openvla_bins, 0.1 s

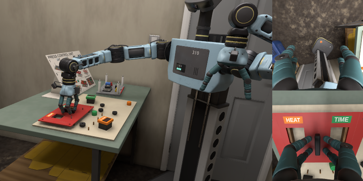R -334 95 970, -10 96 28, 20 -26 95, 28, tips 19 -22 131, 19 22 131, -19 22 131, -19 -22 131. L 284 -3 621, -9 95 28, -90 -20 39, 112, tips 19 66 131, 19 -66 131, -19 -66 131, -19 66 131. Base. Camera 1237, 9 -96 -28

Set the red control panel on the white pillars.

128 128 128 128 128 128 50 128 132 128 128 124 127 128 123 128 128 132 128 128 128 128 128 128 128 255 128 128 128 128 128 128 128 128 128 128 128 128 128 128 128
